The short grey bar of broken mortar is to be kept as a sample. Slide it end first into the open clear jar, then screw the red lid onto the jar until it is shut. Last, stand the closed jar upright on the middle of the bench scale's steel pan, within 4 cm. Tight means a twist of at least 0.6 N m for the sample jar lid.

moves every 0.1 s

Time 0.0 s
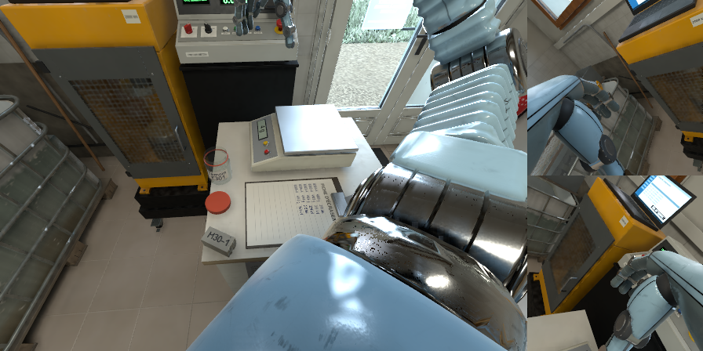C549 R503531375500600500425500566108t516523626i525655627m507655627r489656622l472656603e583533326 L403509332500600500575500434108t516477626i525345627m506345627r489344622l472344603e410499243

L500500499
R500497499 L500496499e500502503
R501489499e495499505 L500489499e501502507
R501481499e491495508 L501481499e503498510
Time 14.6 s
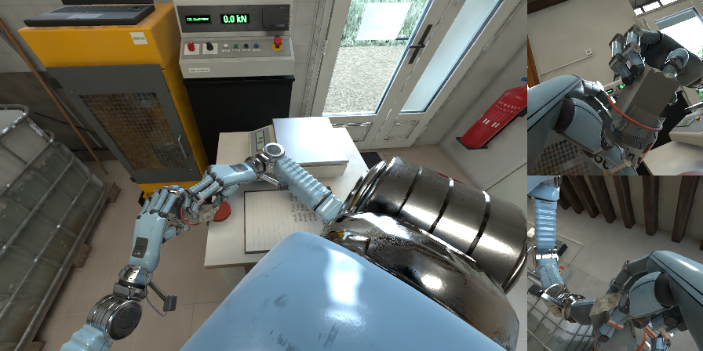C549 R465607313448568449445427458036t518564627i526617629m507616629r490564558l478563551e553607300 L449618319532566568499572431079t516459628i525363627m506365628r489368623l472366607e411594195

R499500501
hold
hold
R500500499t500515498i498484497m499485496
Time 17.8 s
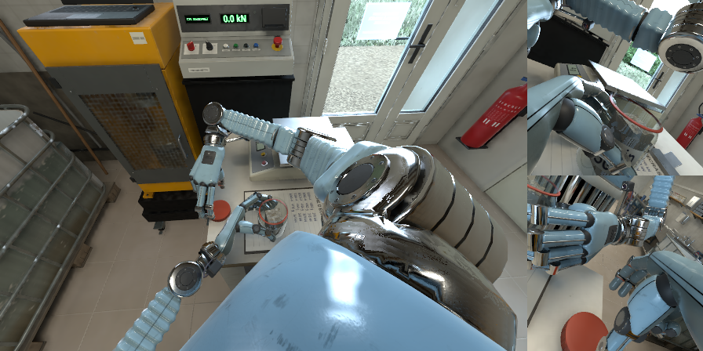C549 R465627334500600496480496402098t516531629i526646628m507646627r490563572l480560562e530579336 L507623315594535498494511401079t516460628i525364628m506365628r489368623l472366607e430606211

L503499506
L500499502
hold
hold
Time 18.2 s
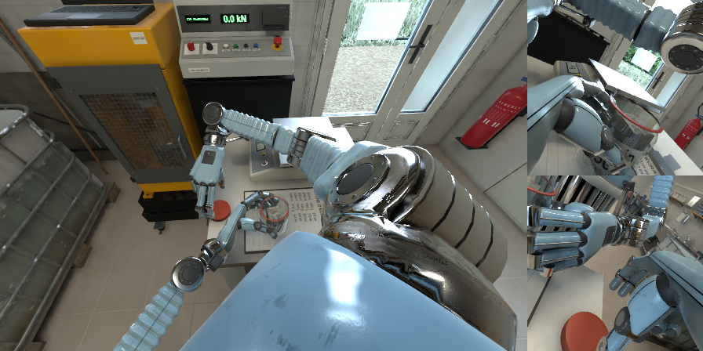C549 R466627335500600496480496402098t516531629i526646628m507646627r490563572l480560562e530579336 L508623317594534498494510401079t516460628i525364628m506365628r489368623l472366607e431607213

R500509499
R500518499t500502500i500496500m500496500
R499525499t500504499i499500500m500499500
R499527500t500503500i499499500m500499500r500500498l500500499
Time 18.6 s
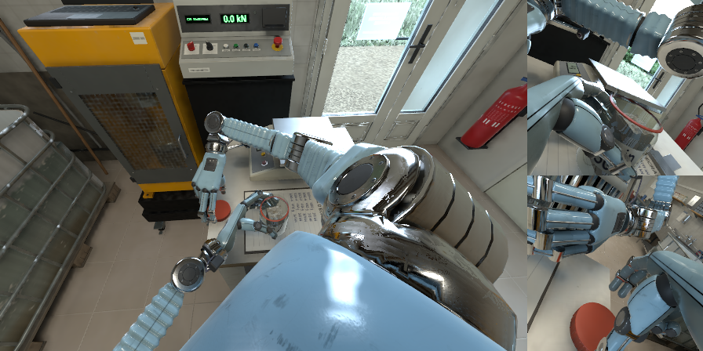C549 R465636335500600496480496402093t516534629i525645628m507644627r490563572l480560562e528581335 L508623317594534498494510401079t516460628i525364628m506365628r489368623l472366607e431607213

R500524500t500502498i500498500m500498500r500501500l500500501
R500517500t500501500i500498500m500498500r500500499l501500500
R500509499t500502501i500497501m500497501r500500498l501500498
Rt500501499i500499500m500499500r500500501l501500501
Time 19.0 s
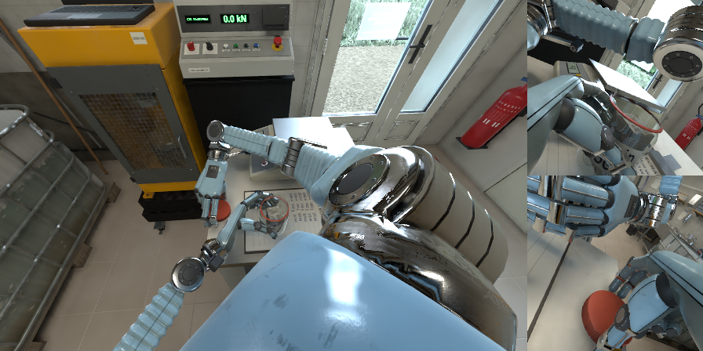C549 R465642335500600496480496402091t516534629i525642628m507642628r491563570l480560561e526584333 L508623317594534498494510401079t516460628i525364628m506365628r489368623l472366607e431607213

Rt500499499r500500501l500500501
Rt500502499i500499500m500498500r500500498l500500499
Rt500504500i500497500m500497500r500499496l501500496
Rt500504500m500497500
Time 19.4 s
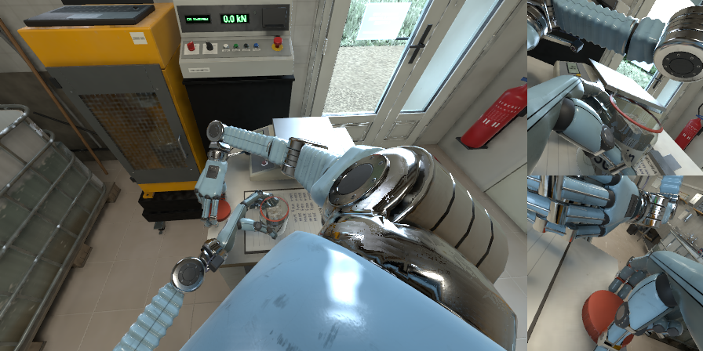C549 R465642335500600496480497402087t516536628i525640628m507640628r491562568l480560559e526584333 L508623317594534498494510401079t516460628i525364628m506365628r489368623l472366607e431607213

Rt500504500i500497500m500497500r500500496l501500496
Rt500503500r500500496l501500497
Rt500503500i500498500m500498500r500500496l501500497
Rt500505500i500496500m500497500r499500496l500500497
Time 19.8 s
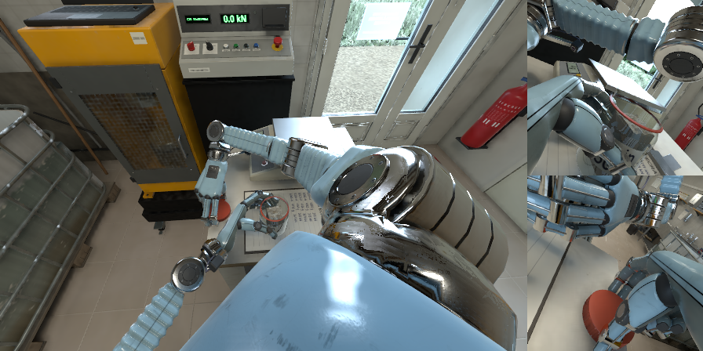C549 R465642335500600496480497402081t516539627i525637628m506637627r491562564l480561555e526584333 L508623317594534498494510401079t516460628i525364628m506365628r489368623l472366607e431607213

Rm500496500r499500496l500500497
Rt500505501i500496500m500496500r499500496l500500497
Rt500505501i500496500m500495500r500501497l500501498
Rt500505501i500496500l500501498
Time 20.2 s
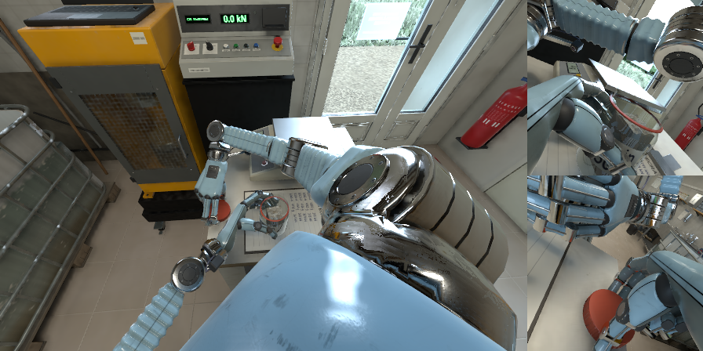C549 R465642335500600496480496402075t516542628i525634627m506634627r491562560l479561552e526584333 L508623317594534498494510401079t516460628i525364628m506365628r489368623l472366607e431607213

Rr500502498l500501498
Rl500501499
Rr499502499
Rr499502499
R500499500
R500490500
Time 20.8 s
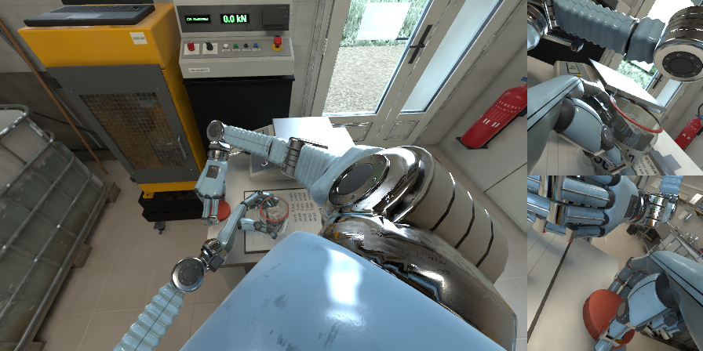C549 R465641335500600496480496402074t516543628i525634627m506634627r490565558l478563551e526584333 L508623317594534498494510401079t516460628i525364628m506365628r489368623l472366607e431607213

R501479499500498500500
R504467498500491500500e501483511 Lt502485501i498518501m500508500
R506458498500483500500e495470518
R508453498499477500500e489462521
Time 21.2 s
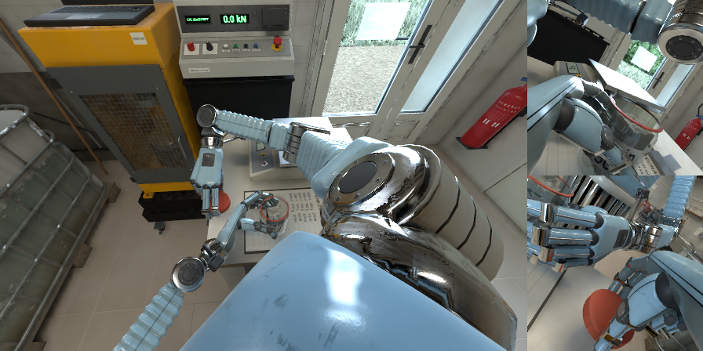C549 R467626334501600497498497400074t516543628i525634627m506634627r490565558l478563551e526576338 L508623317594534498494510401079t516460628i524364628m506365628r489368623l472366607e431607213

R510452497499473500500e486459519
R510452497500472500500e484458516
R510453497500472499500e483456513
R511455497499472499500e483449512
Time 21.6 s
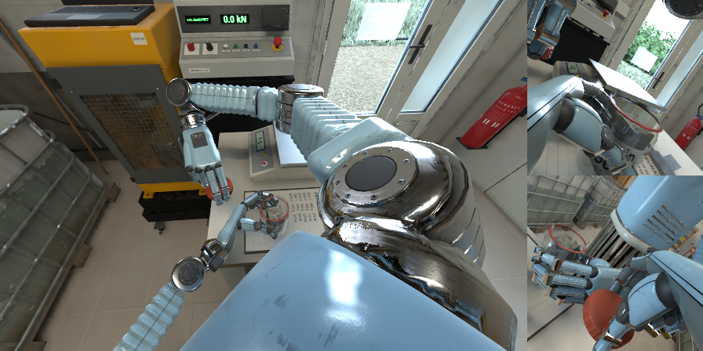C549 R472606333502600498539497408074t516543628i526634627m506634627r490565558l478563551e521558345 L508624317594534498494510401079t516460628i524364628m506365628r489368623l472366607e431607213

R511458496499472499500e484442509
R514466496499472499500e486446505
R517474496500473499500e490453501 L499498500500501500500
R519484495500473499500e493465499 L496494503500504500500
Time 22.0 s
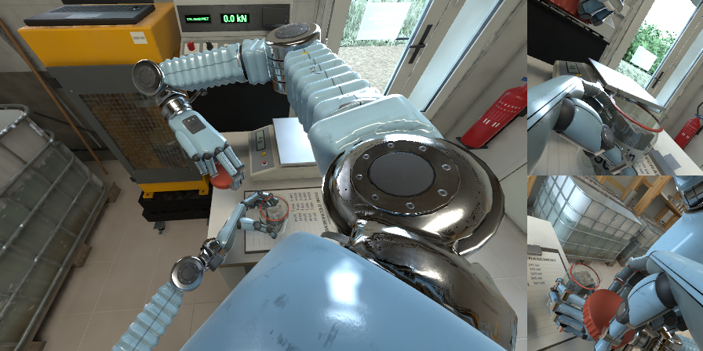C549 R478592331503600499573497432074t516543628i526634627m506634627r490565558l478563551e516535348 L507623317594534496492510401079t516460628i524364628m506365628r489368623l472366607e431606213

R521492494500472499500e495473499 L494488508500508500500
R523500494500472499500e497477498 L489489513499514500500
R523503494500472499500e498476497 L485490516500519500500
R524506493500472499500e494474495 L485498517500520500500
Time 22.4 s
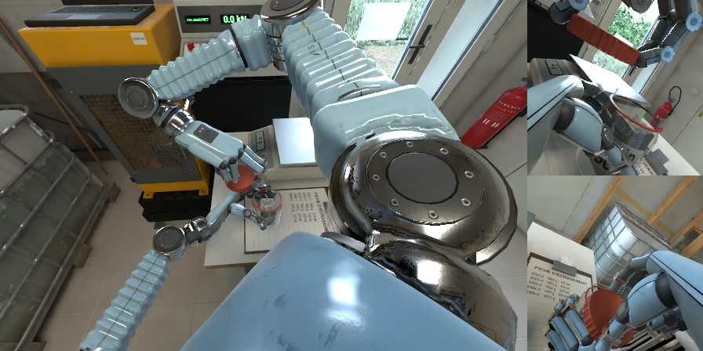C549 R488593328504600501595497469074t516543628i526634627m506634627r490565558l478563551e515524347 L502619322590534474469509405079t516460628i524364628m506365628r489368623l472366607e431603224

R524507493500472499500e495477495 L486507516500518500500
R523507494499474499500e499485497 L490510512500513500500
R521509494499477499500 L494510507500508501500
R514513496500484499500 L497506503500504501500t500485501i500518501r500504500
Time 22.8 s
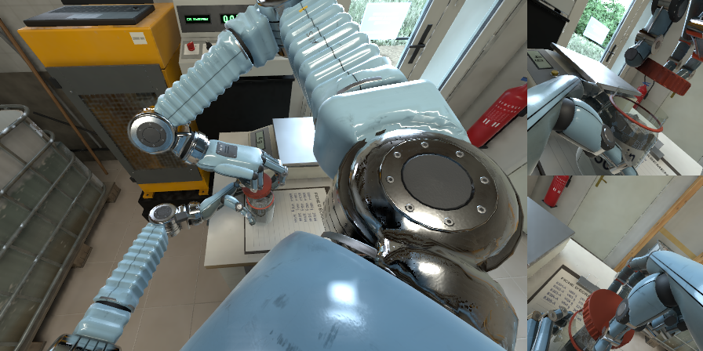C549 R498597326504600502600496506074t516543628i525634627m506634627r490565558l478563551e514517346 L498623326584534458453510412079t516460628i524364628m506365628r489368623l472366607e435596240

R507515497500492499500
R502510498
hold
hold
hold
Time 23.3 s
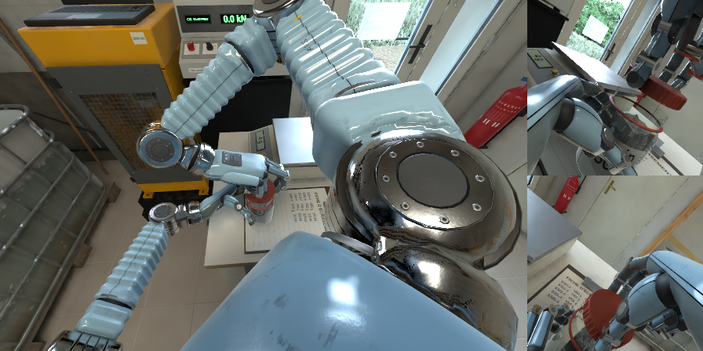C549 R499601326504600502599495510074t516543628i525634627m506634627r490565558l478563551e513520346 L498623326584534458452509413079t516460628i524364628m506365628r488368623l472366607e436596241

R500501500500500501500
R500503501498500502500
R500504501
R500505500499500501500
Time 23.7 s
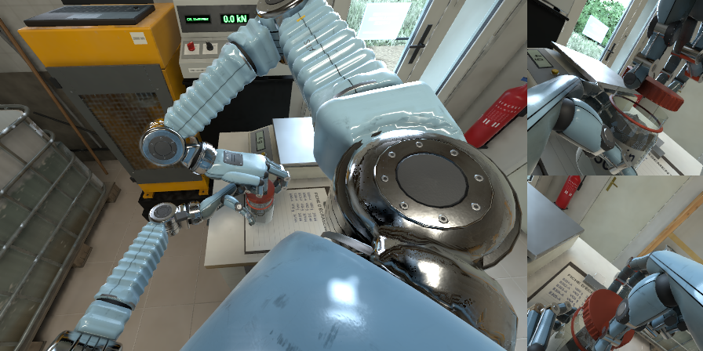C549 R499602326503600501600497510074t516543628i525634627m506634627r490565558l478563551e514520346 L498624326584534458452509413079t516460628i524364628m506365628r488368623l472366607e435596241

R499505499
R500505499
R500505499
R500504499
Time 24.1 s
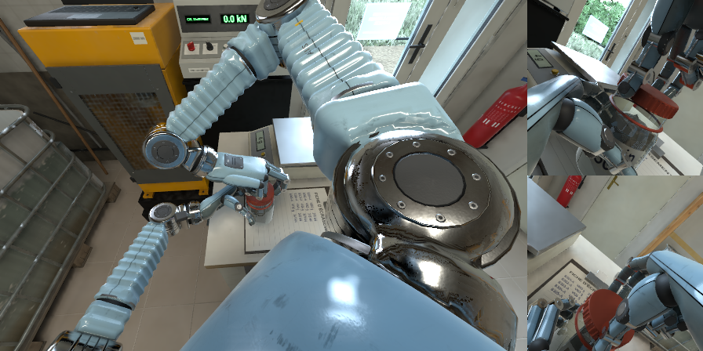C549 R499604326502600500600498510074t516543628i525634627m506634627r490565558l478563551e514522346 L498623326584534458452509413079t516460628i524364628m506365628r488368623l472366607e436596241

R500504500
R500504500
R500504499
R500503499
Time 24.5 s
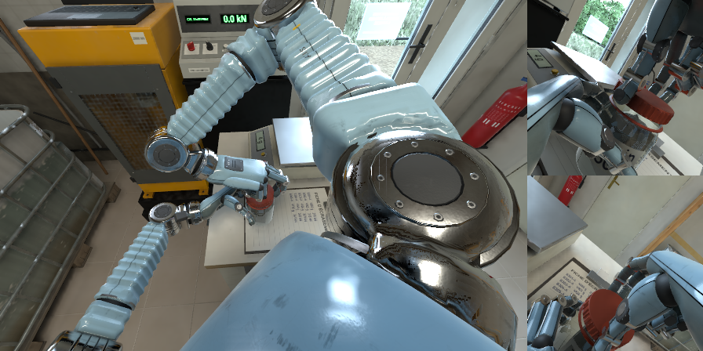C549 R499606326502600500600498510074t516543628i525634627m506634627r490565558l478563551e513523346 L498623326584534458452509413079t516460628i524364628m506365628r488368623l472366607e436596241

R500503499
R500503499i499496501
R500503500
R500503500
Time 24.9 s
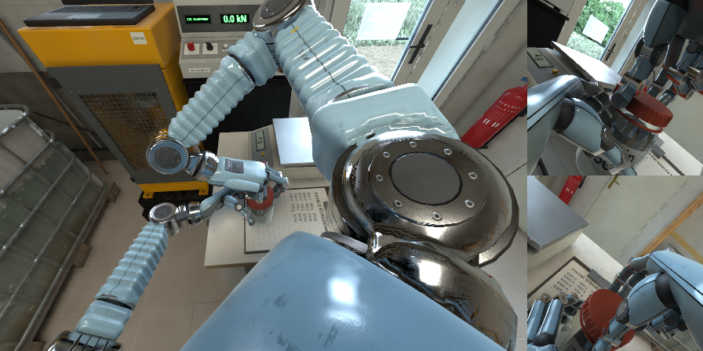C549 R499607326502600500600498510074t516543628i525633628m506634627r490565558l478563551e513524347 L498624326584534458452509413079t515460628i524364628m506365628r488368623l472366607e436596241

R500503499
R500499499 L500499500
hold
R500500500
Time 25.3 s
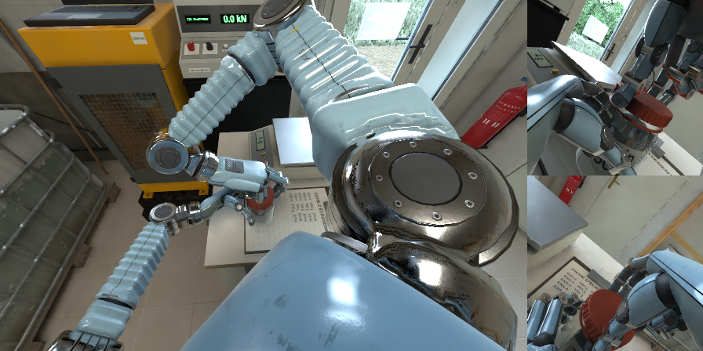C549 R499607326502600500600498510074t516543628i525633628m506634627r490565558l478563551e513524347 L498624326584534458452509413079t515460628i524364628m506365628r488368623l472366607e436596241

hold
hold
hold
R500500499500508500500 L500499499
R500500500500518500500
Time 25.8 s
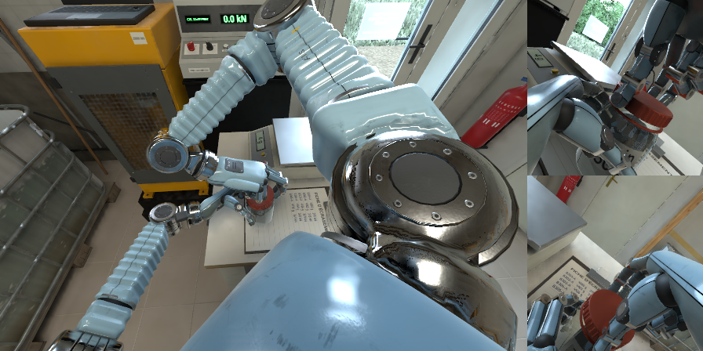C549 R499607326502600500600498505074t516543628i525633628m506634627r490565558l478563551e513524347 L498624326584534458452509413079t515460628i524364629m506366628r488368623l472366607e436596241

R500500500500528500500
R500501500500535500500
R501501500500537500500e524501503
R501500500500538500500 Le499500500
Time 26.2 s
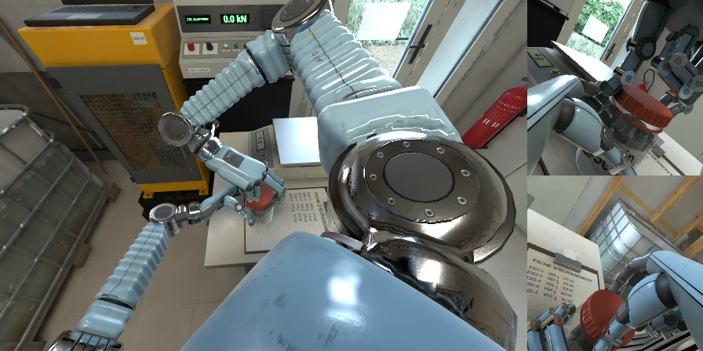C549 R499608326503600499590497457074t516543628i525633628m506634627r490565558l478563551e522526348 L498625326584534458452509413079t515460628i524364629m506366628r488368623l472366607e436596241

R500500500500538501500e528500501
R500501500499538501500
R501500500500538500500
R501500500500538500500e534497496
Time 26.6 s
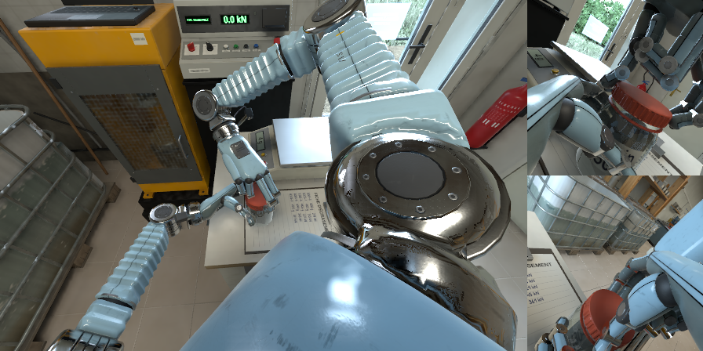C549 R499608326502600498551497414074t516543628i525633628m506634627r490565558l478563551e535526348 L498624326584534458452509413079t515460628i524364629m506366628r488368623l472366607e436596242

R501500500500538501500
R500500500500538501500
R501500499500537500500
R501500499500537500500e538489485
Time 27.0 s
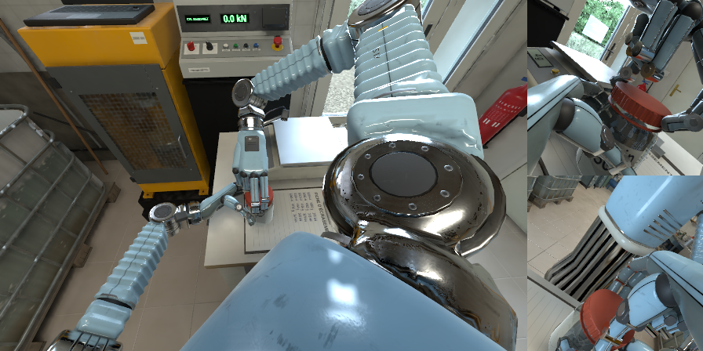C549 R499607326501600497495497400074t516543628i525633628m506634627r490565558l478563551e552523343 L498624326584534458452509413079t515460628i524364628m506366628r488368623l472366607e435596241

R501500499500538501500
R501500499500538501500
R501501499500538501500
R501500499500538501500
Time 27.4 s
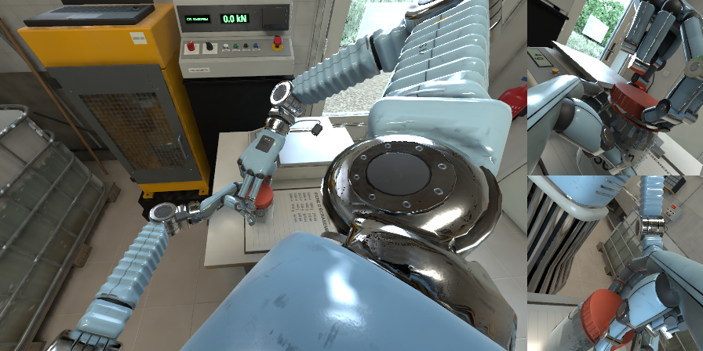C549 R499608326499600498441497420074t516543628i525633628m507634627r490565558l478563551e569518334 L498624326584534458452509413079t515460628i524364628m506366628r488368623l472366607e436596242

R501500499500538501500
R500500498500538500500
R500500498500538500500
R501500498500536501500
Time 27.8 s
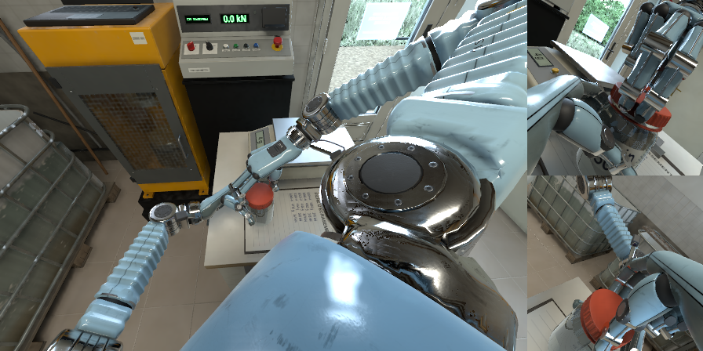C549 R500608326499600498406498466074t516543628i525633628m507634627r490565558l478563551e583512320 L498624326584534457452509413079t516460628i524364628m506366628r488369623l472366607e436596242

R501500498500529501500
R500500499500521501500t500503500i500497500m500497500e517504480
R499500499501511501500t500501500i500499500m500499500
R499500499501503501500t500499500i500501500m500501500
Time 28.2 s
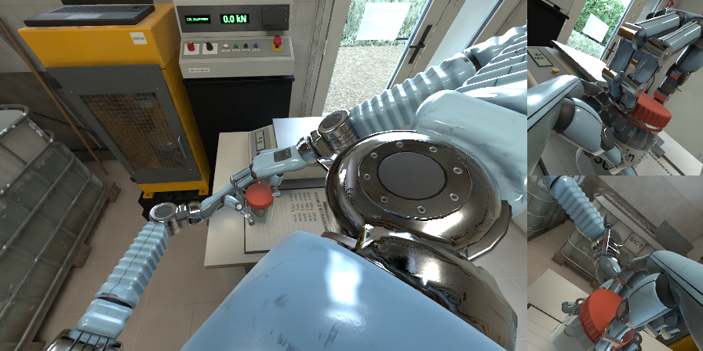C549 R500608326497600499400497499075t516542628i526633628m507634628r490565558l478563551e590514311 L498624326584534458452509413079t516460628i524364629m506365628r488369623l472366607e436596242

R499500499500500500500t500497500i500503500m500504500
Rt500497500i500504500
hold
R499499498501498501500t500495500i500507500m500507500r500499502l500500502
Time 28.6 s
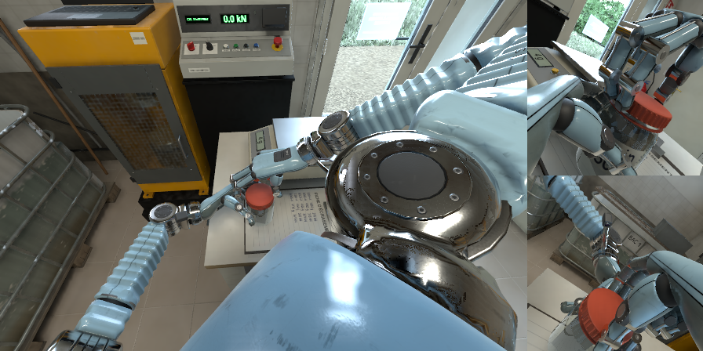C549 R500608326498600499400498500082t516539628i526637628m507637628r490565558l478563551e590514311 L498624326584534458452509413079t516460628i524364629m506366628r488369623l472366607e436596241

R500498499500490500500t500494501i500507500m500508500r500500502l500501504
R500498500500479500500t500493501r500499508l501499505
R499498500500467500500t500497499r500499505l502498508
R499497500500458500500t500499498i500501500r500497506l502498505
